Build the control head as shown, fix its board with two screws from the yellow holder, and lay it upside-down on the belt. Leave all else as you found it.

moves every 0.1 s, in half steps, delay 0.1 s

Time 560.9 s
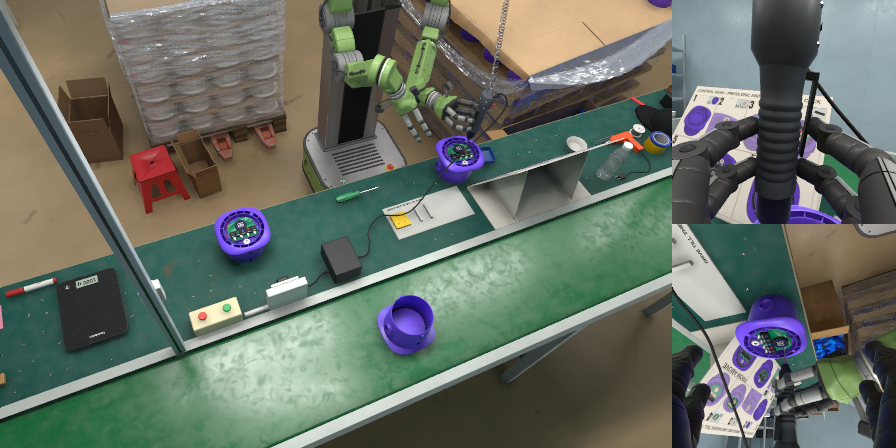C556 R590782547559580508484501599126t518426647i518574647m482574647r482426647e533778599 L639789554570484430429495430036t519525651i518473649m482472646r482516646e614774669

hold
hold
hold
hold
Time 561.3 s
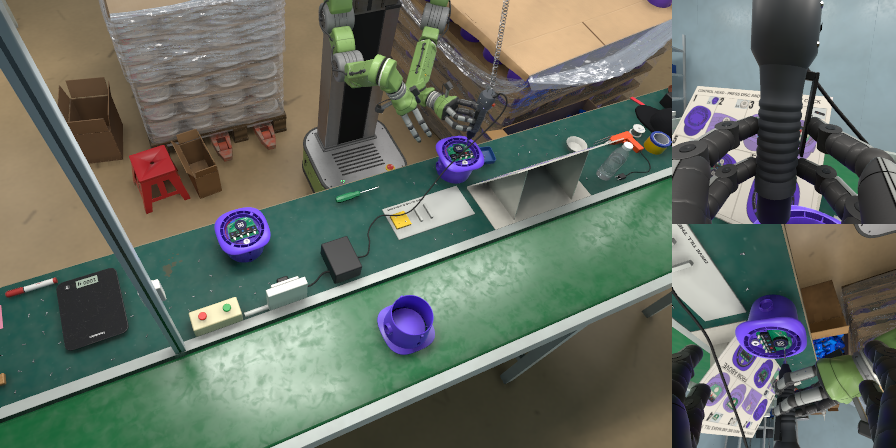C556 R590782547559580508484501599126t518426647i518574647m482574647r482426647e533778599 L639789554570484430429495430036t519525651i518473649m482472646r482516646e614774669

hold
hold
hold
hold
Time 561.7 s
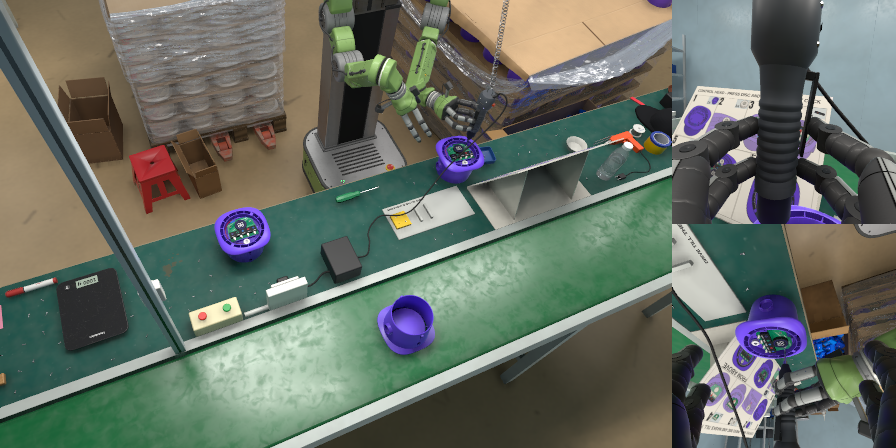C556 R590782547559580508484501599126t518426647i518574647m482574647r482426647e533778599 L639789554570484430429495430036t519525651i518473649m482472646r482516646e614774669

hold
hold
hold
hold
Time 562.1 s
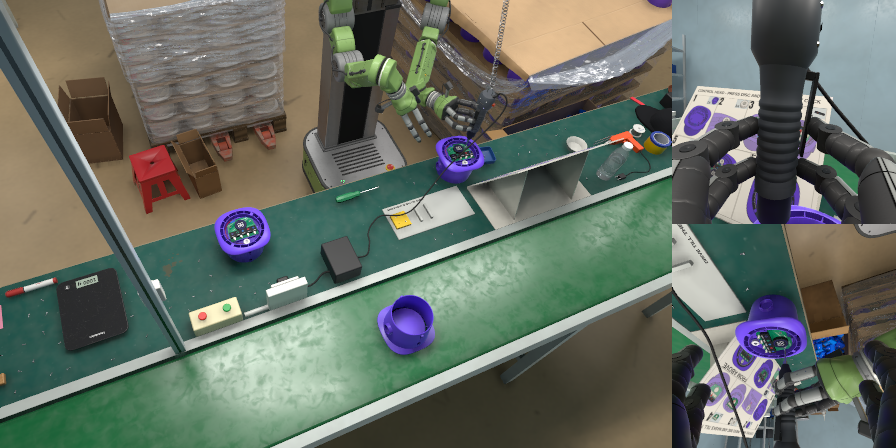C556 R590782547559580508484501599126t518426647i518574647m482574647r482426647e533778599 L639789554570484430429495430036t519525651i518473649m482472646r482516646e614774669

hold
hold
hold
hold
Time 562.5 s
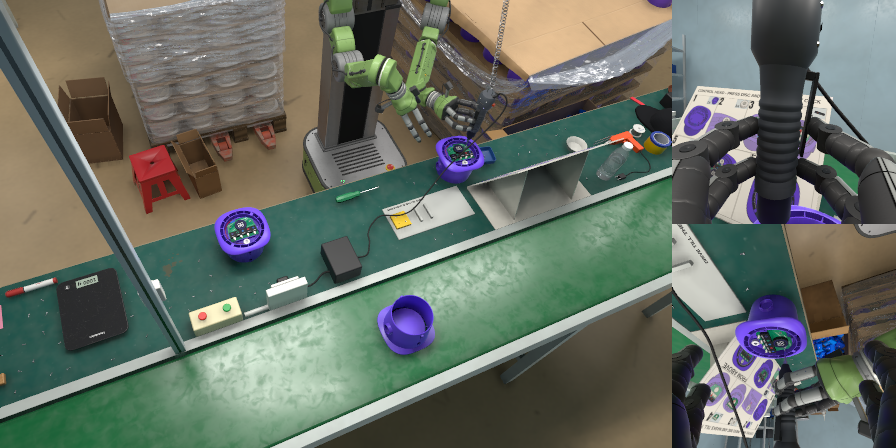C556 R590782547559580508484501599126t518426647i518574647m482574647r482426647e533778599 L639789554570484430429495430036t519525651i518473649m482472646r482516646e614774669

hold
R501498502
R501496502 L502500503
R501494502 L502498503
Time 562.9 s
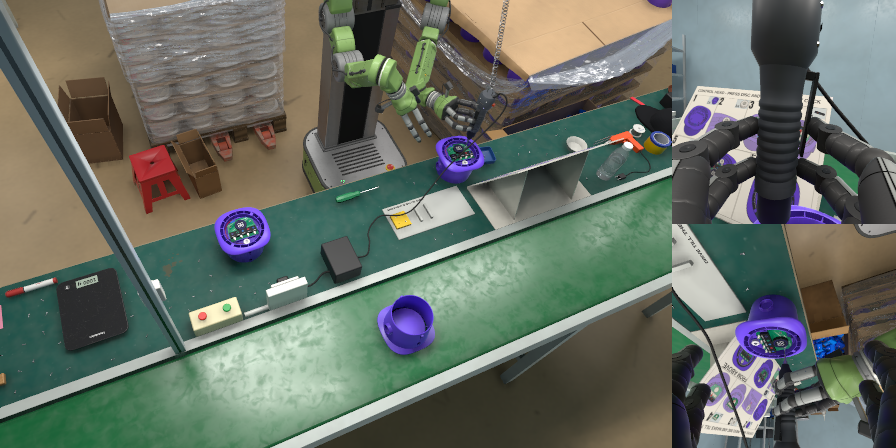C556 R590782547559580508484501599126t518426647i518574647m482574647r482426647e533777599 L639789554570484430429495430036t519525651i518473649m482472646r482516646e614774669

hold
hold
hold
hold
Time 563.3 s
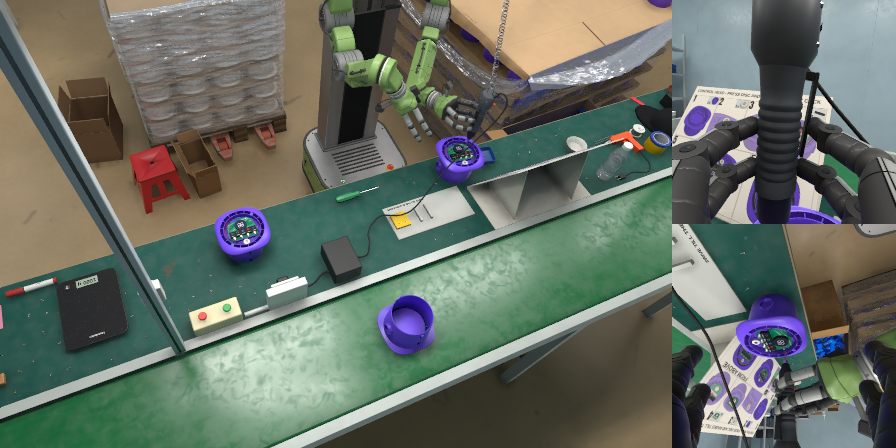C556 R590782546559580508484501599126t518426647i518574647m482574647r482426647e533777599 L639788554570484430429495430036t519525651i518473649m482472646r482516646e614774669

hold
hold
hold
hold
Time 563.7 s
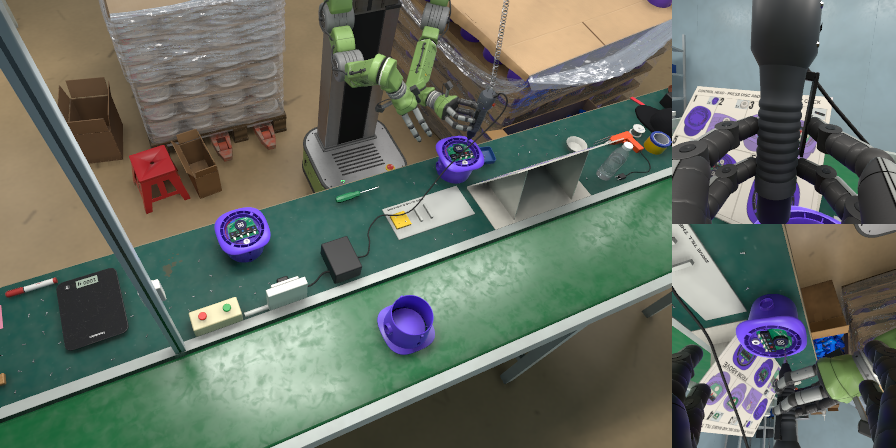C556 R590782546559580508484501599126t518426647i518574647m482574647r482426647e533777599 L639788554570484430429495430036t519525651i518473649m482472646r482516646e614774669

hold
hold
hold
hold
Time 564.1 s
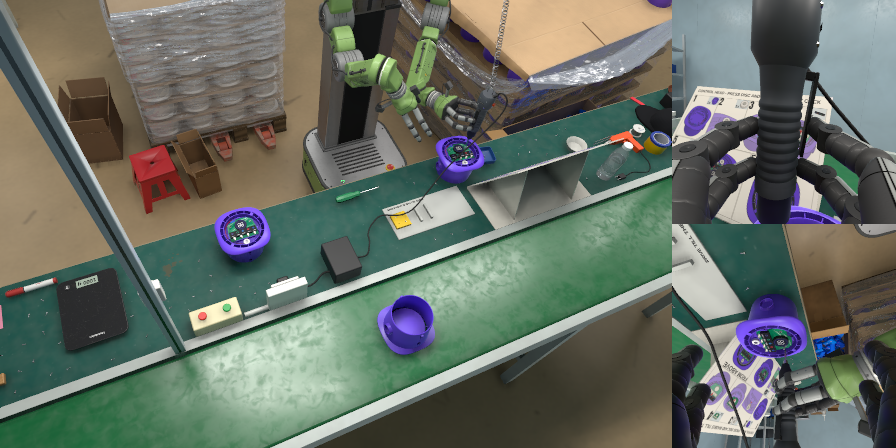C556 R590782546559580508484501599126t518426647i518574647m482574647r482426647e533777599 L639788554570484430429495430036t519525651i518473649m482472646r482516646e614774669

hold
hold
hold
hold
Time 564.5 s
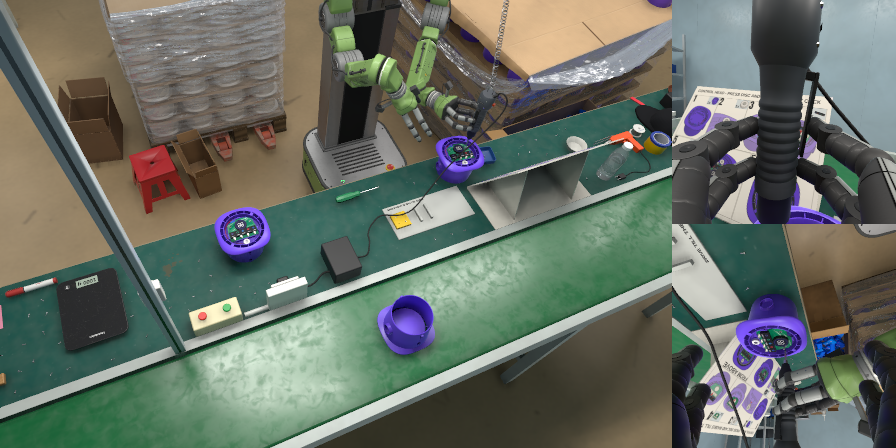C556 R590782546559580508484501599126t518426647i518574647m482574647r482426647e533777599 L639788554570484430429495430036t519525651i518473649m482472646r482516646e614774669

hold
hold
hold
hold
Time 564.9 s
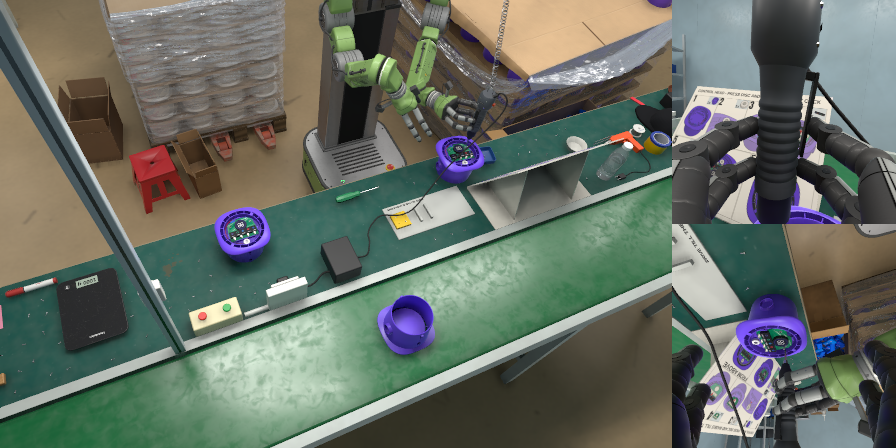C556 R590782546559580508484501599126t518426647i518574647m482574647r482426647e533777599 L639788554570484430429495430036t519525651i518473649m482472646r482516646e614774669

hold
hold
hold
hold
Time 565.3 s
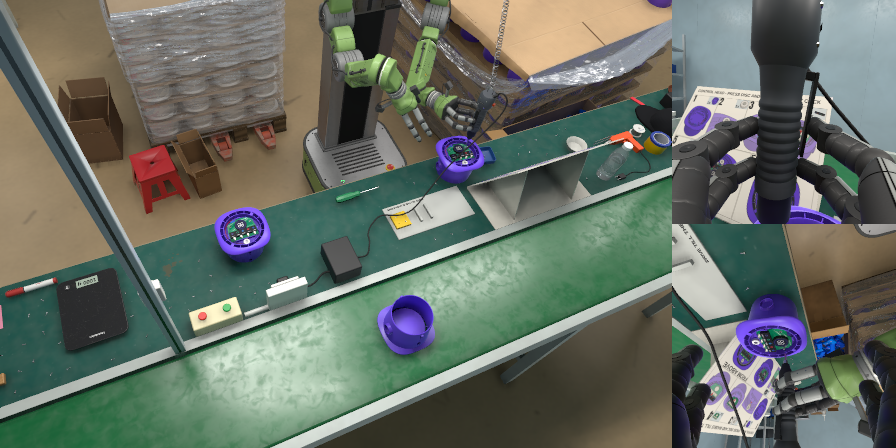C556 R590782546559580508484501599126t518426647i518574647m482574647r482426647e533777599 L639788554570484430429495430036t519525651i518473649m482472646r482516646e614774669

hold
hold
hold
hold
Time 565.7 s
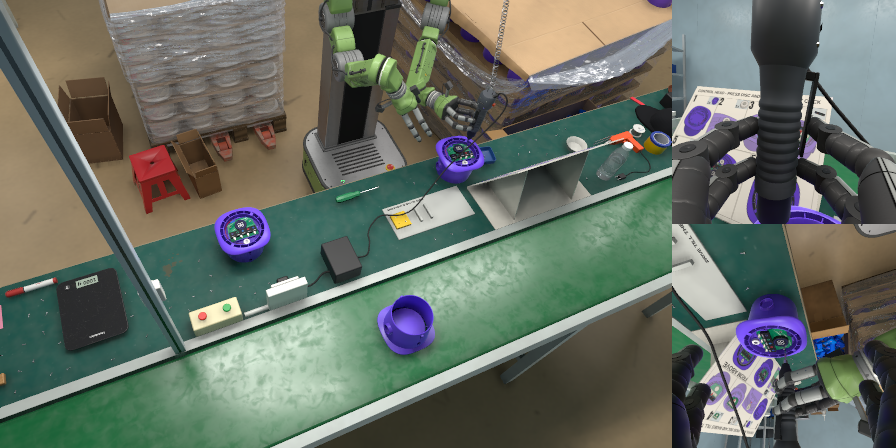C556 R590782546559580508484501599126t518426647i518574647m482574647r482426647e533777599 L639788554570484430429495430036t519525651i518473649m482472646r482516646e614774669

hold
hold
hold
hold
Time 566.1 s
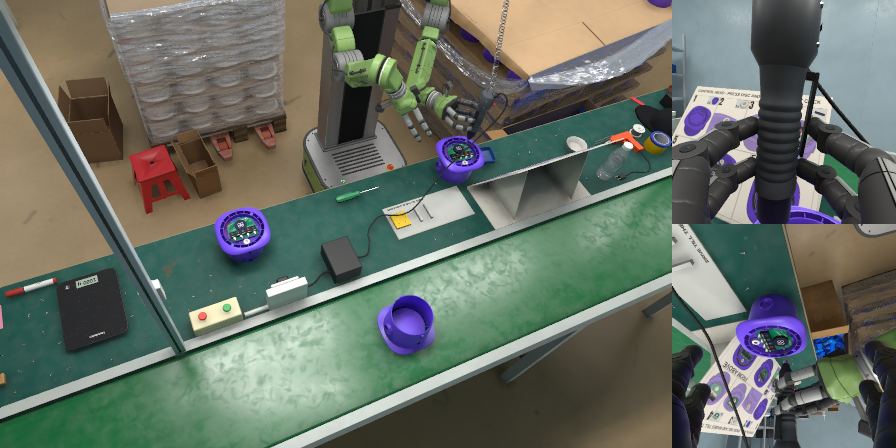C556 R590782546559580508484501599126t518426647i518574647m482574647r482426647e533777599 L639788554570484430429495430036t519525651i518473649m482472646r482516646e614774669

hold
hold
hold
hold
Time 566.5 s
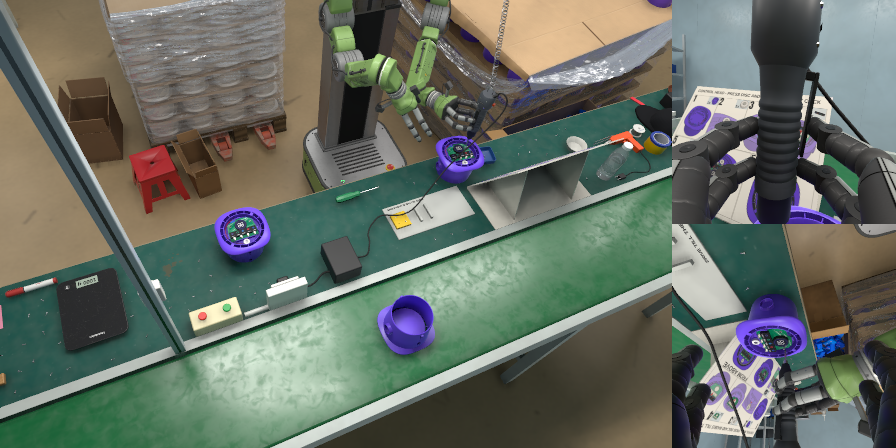C556 R590782546559580508484501599126t518426647i518574647m482574647r482426647e533777599 L639788554570484430429495430036t519525651i518473649m482472646r482516646e614774669

hold
hold
hold
hold
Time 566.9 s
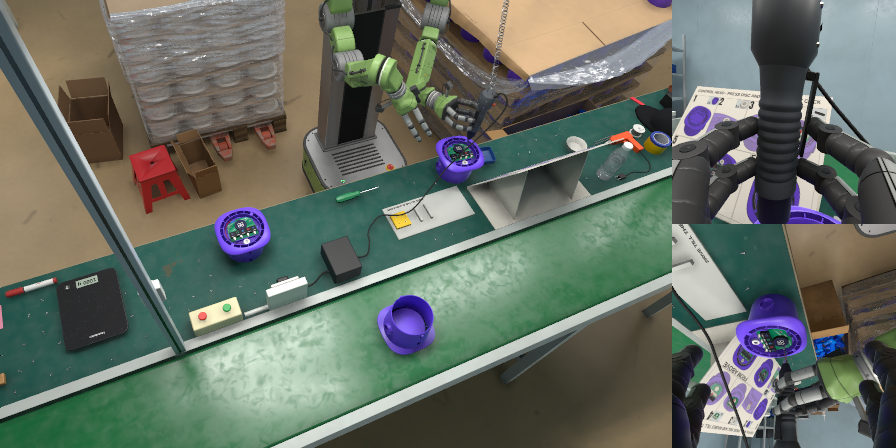C556 R590782546559580508484501599126t518426647i518574647m482574647r482426647e533777599 L639788554570484430429495430036t519525651i518473649m482472646r482516646e614774669

hold
hold
hold
hold
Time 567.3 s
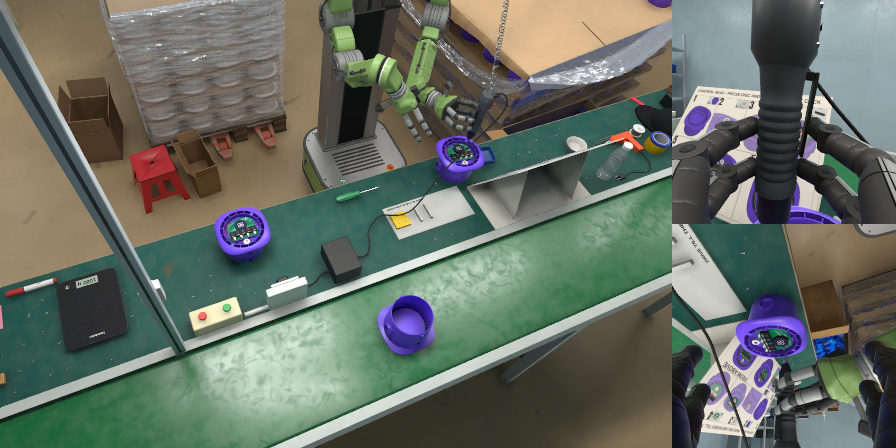C556 R590782546559580508484501599126t518426647i518574647m482574647r482426647e533777599 L639788554570484430429495430036t519525651i518473649m482472646r482516646e614774669

hold
hold
hold
hold
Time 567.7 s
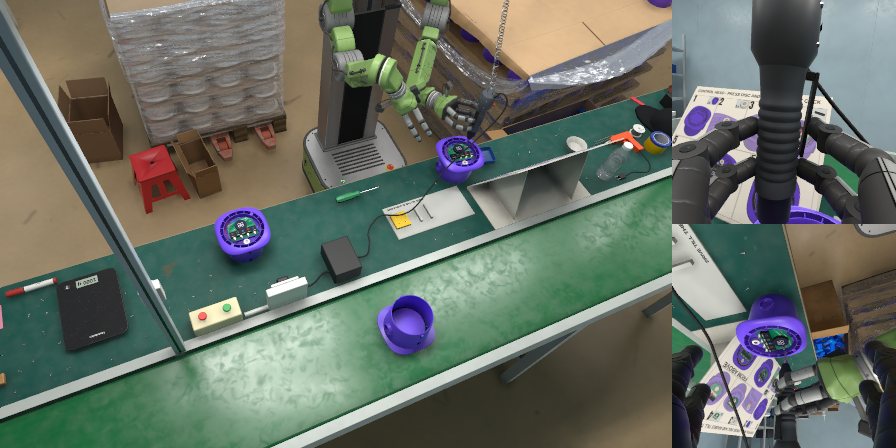C556 R590782546559580508484501599126t518426647i518574647m482574647r482426647e533777599 L639788554570484430429495430036t519525651i518473649m482472646r482516646e614774669

hold
hold
hold
hold
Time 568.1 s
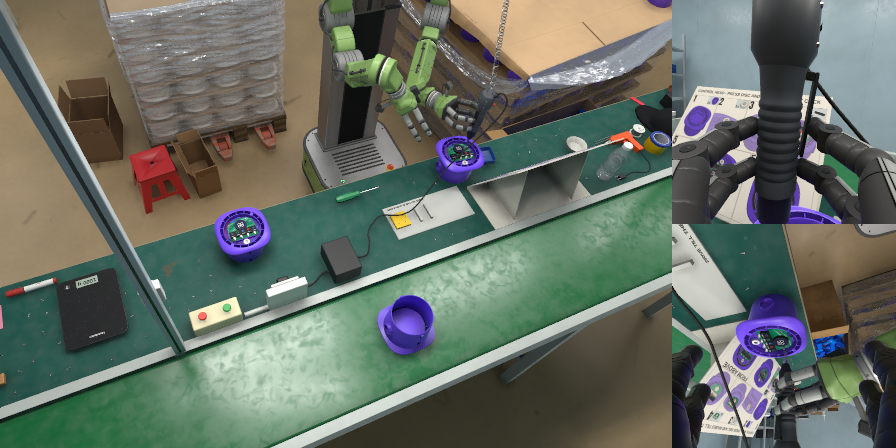C556 R590782546559580508484501599126t518426647i518574647m482574647r482426647e533777599 L639788554570484430429495430036t519525651i518473649m482472646r482516646e614774669

hold
hold
hold
hold
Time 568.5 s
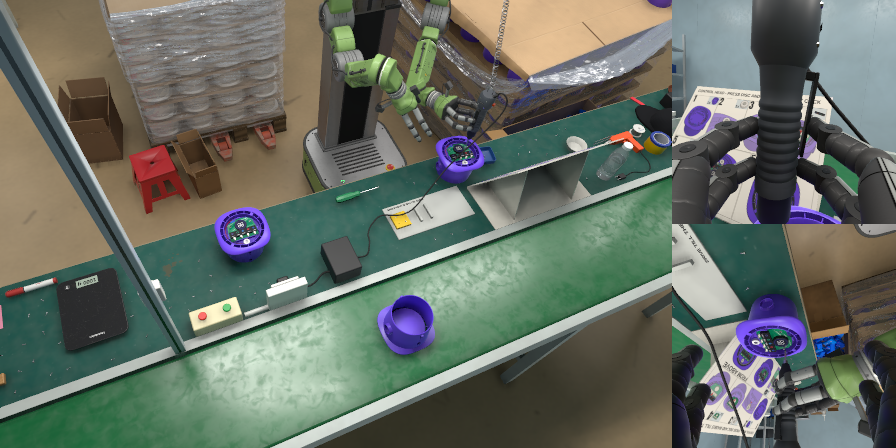C556 R590782546559580508484501599126t518426647i518574647m482574647r482426647e533777599 L639788554570484430429495430036t519525651i518473649m482472646r482516646e614774669

hold
hold
hold
hold
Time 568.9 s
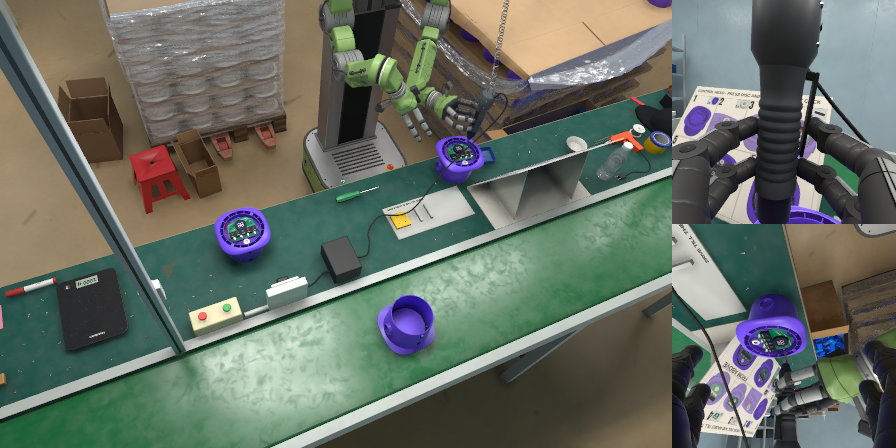C556 R590782546559580508484501599126t518426647i518574647m482574647r482426647e533777599 L639788554570484430429495430036t519525651i518473649m482472646r482516646e614774669

hold
hold
hold
hold
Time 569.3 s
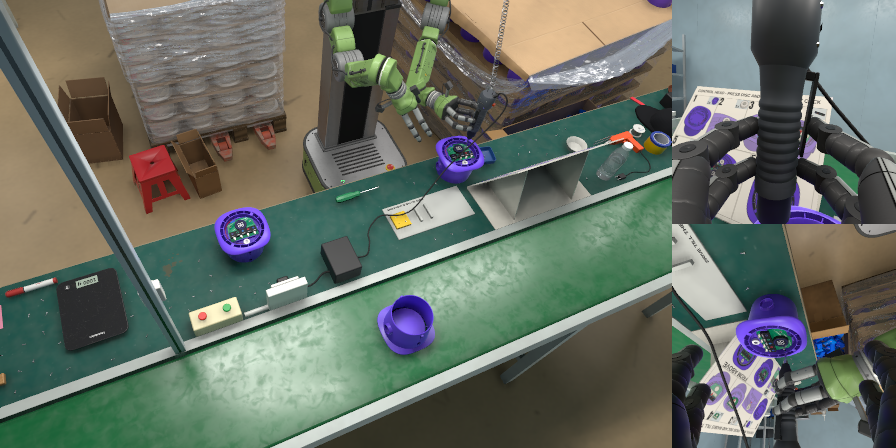C556 R590782546559580508484501599126t518426647i518574647m482574647r482426647e533777599 L639788554570484430429495430036t519525651i518473649m482472646r482516646e614774669

hold
hold
hold
hold
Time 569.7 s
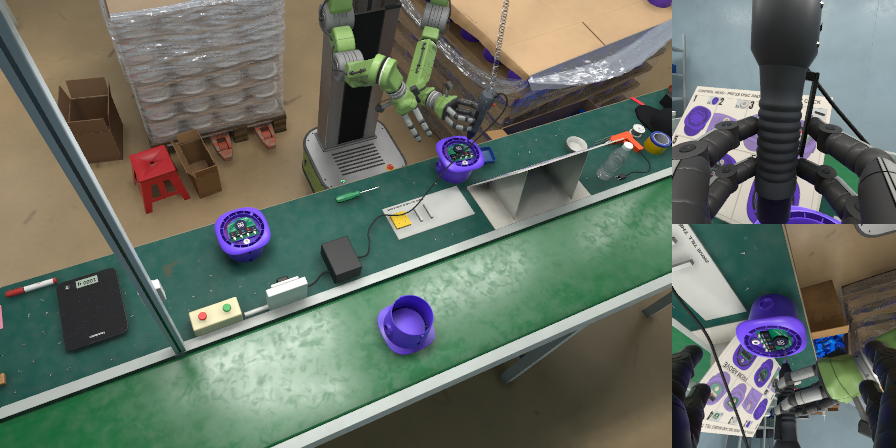C556 R590782546559580508484501599126t518426647i518574647m482574647r482426647e533777599 L639788554570484430429495430036t519525651i518473649m482472646r482516646e614774669

hold
hold
hold
hold
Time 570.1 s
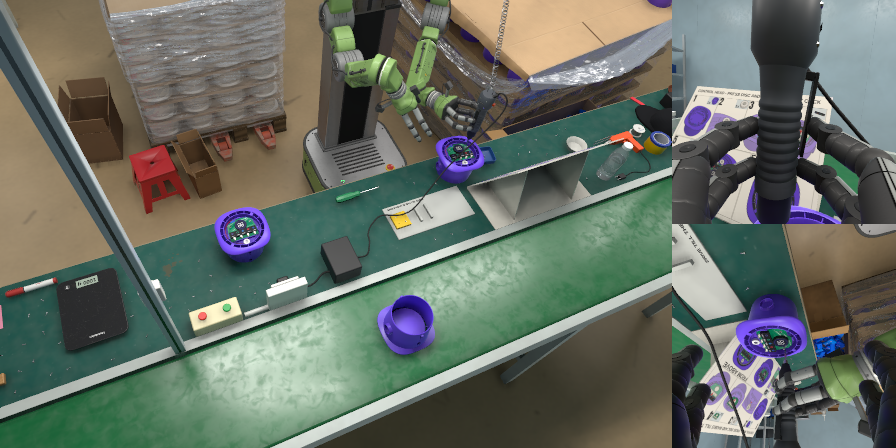C556 R590782546559580508484501599126t518426647i518574647m482574647r482426647e533777599 L639788554570484430429495430036t519525651i518473649m482472646r482516646e614774669

hold
hold
hold
hold
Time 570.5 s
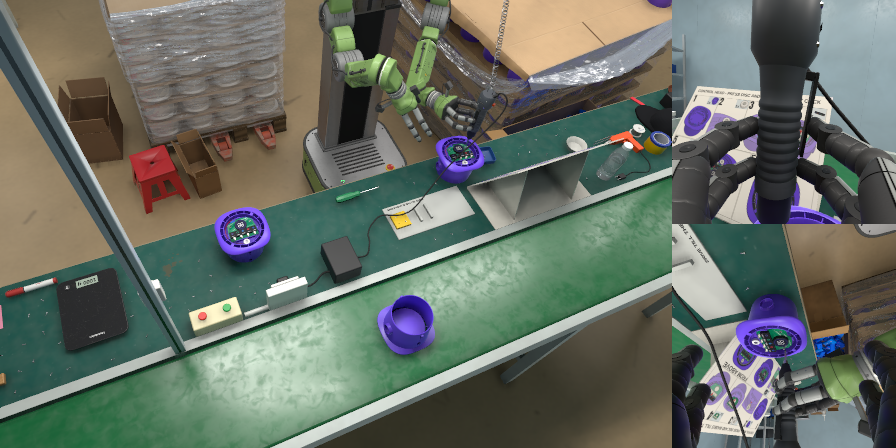C556 R590782546559580508484501599126t518426647i518574647m482574647r482426647e533777599 L639788554570484430429495430036t519525651i518473649m482472646r482516646e614774669

hold
hold
hold
hold
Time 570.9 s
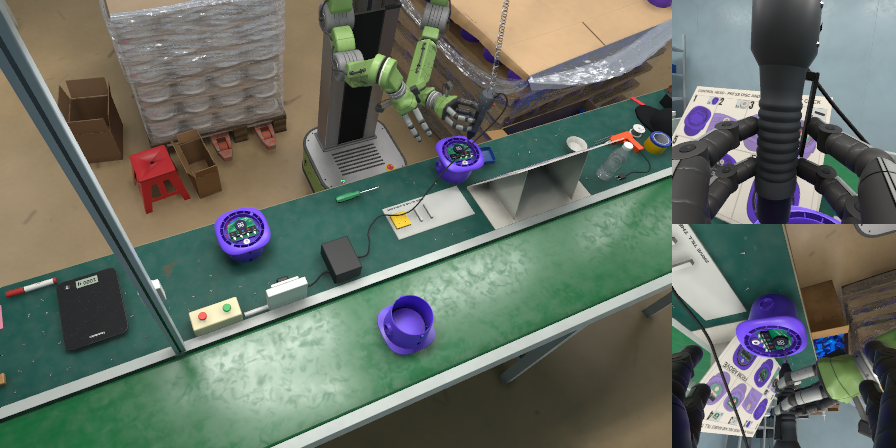C556 R590782546559580508484501599126t518426647i518574647m482574647r482426647e533777599 L639788554570484430429495430036t519525651i518473649m482472646r482516646e614774669

hold
L502502503
hold
hold
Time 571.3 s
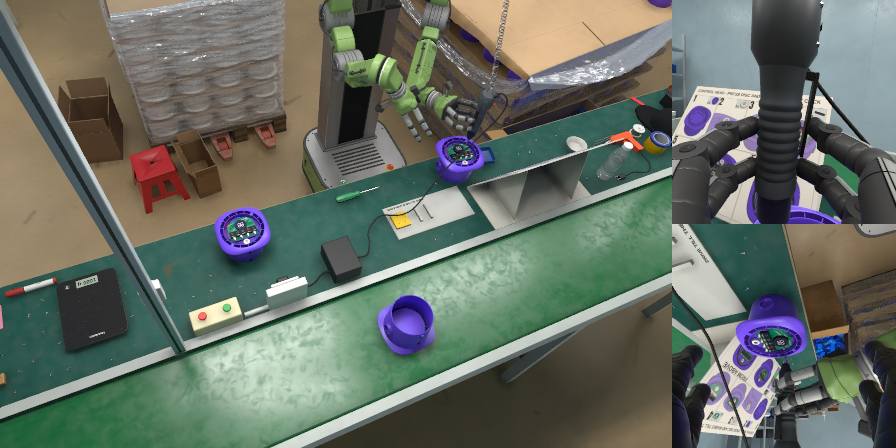C556 R590782546559580508484501599126t518426647i518574647m482574647r482426647e533777599 L639788554570484430429495430036t519525651i518473649m482472646r482516646e614774669

hold
hold
hold
hold
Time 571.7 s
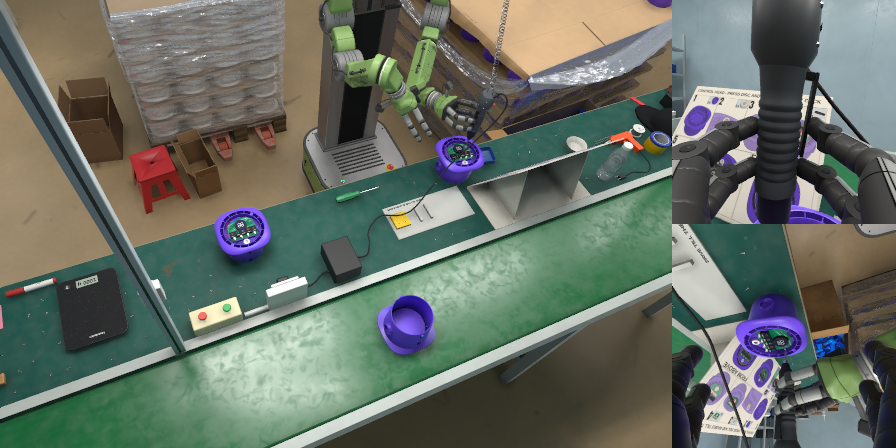C556 R590782546559580508484501599126t518426647i518574647m482574647r482426647e533777599 L639788554570484430429495430036t519525651i518473649m482472646r482516646e614774669

hold
hold
hold
hold
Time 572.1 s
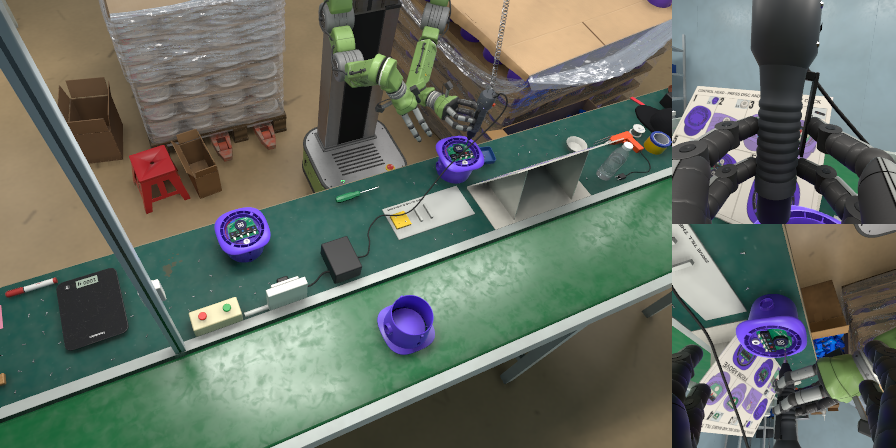C556 R590782546559580508484501599126t518426647i518574647m482574647r482426647e533777599 L639788554570484430429495430036t519525651i518473649m482472646r482516646e614774669

hold
hold
hold
hold
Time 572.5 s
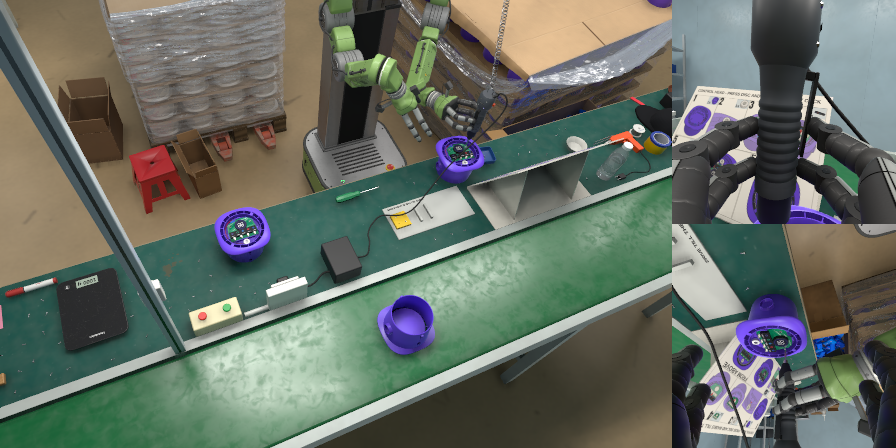C556 R590782546559580508484501599126t518426647i518574647m482574647r482426647e533777599 L639788554570484430429495430036t519525651i518473649m482472646r482516646e614774669

hold
hold
hold
hold
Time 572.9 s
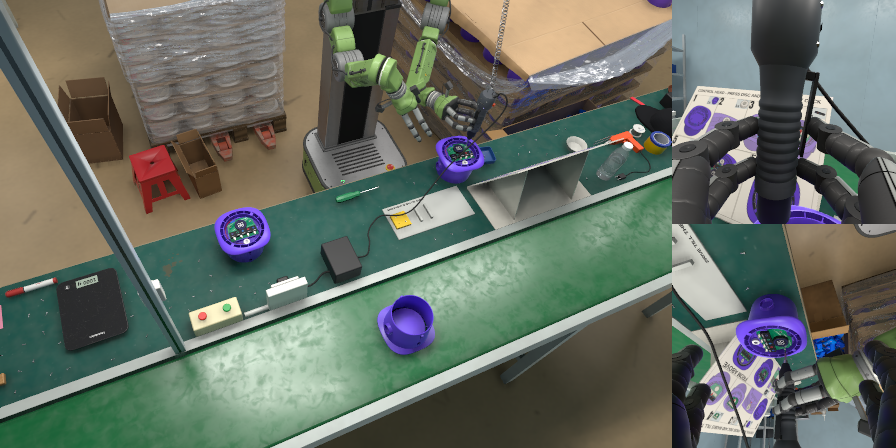C556 R590782546559580508484501599126t518426647i518574647m482574647r482426647e533777599 L639788554570484430429495430036t519525651i518473649m482472646r482516646e614774669

hold
hold
hold
hold
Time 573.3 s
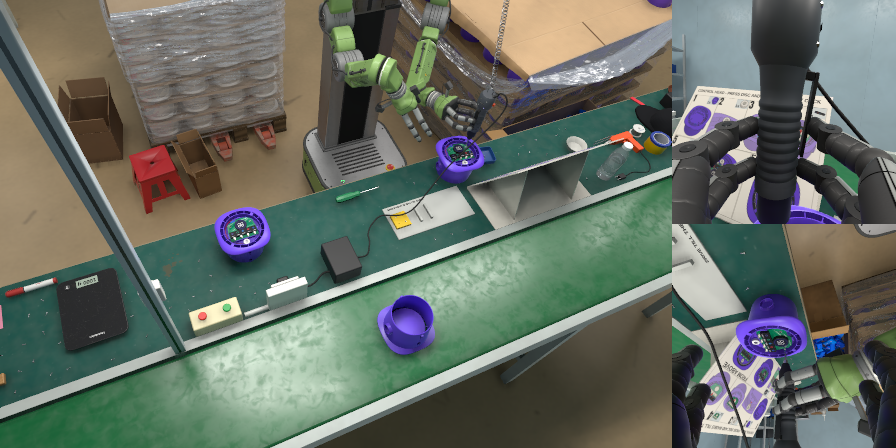C556 R590782546559580508484501599126t518426647i518574647m482574647r482426647e533777599 L639788554570484430429495430036t519525651i518473649m482472646r482516646e614774669

hold
hold
hold
hold
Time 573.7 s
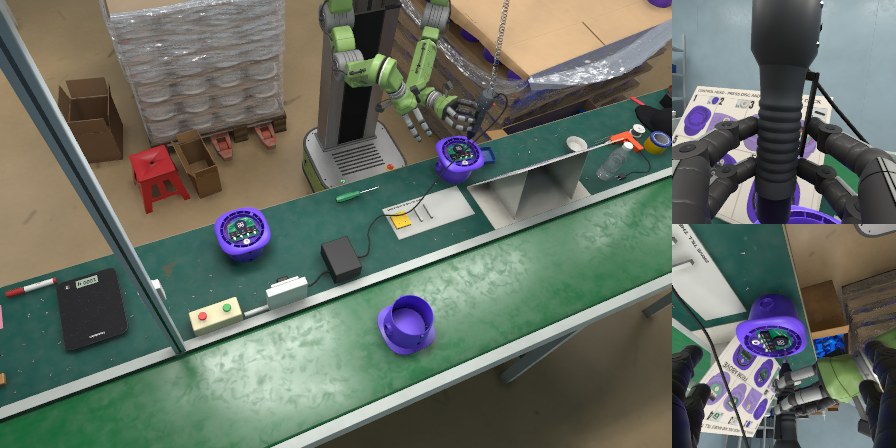C556 R590782546559580508484501599126t518426647i518574647m482574647r482426647e533777599 L639788554570484430429495430036t519525651i518473649m482472646r482516646e614774669

hold
hold
hold
hold
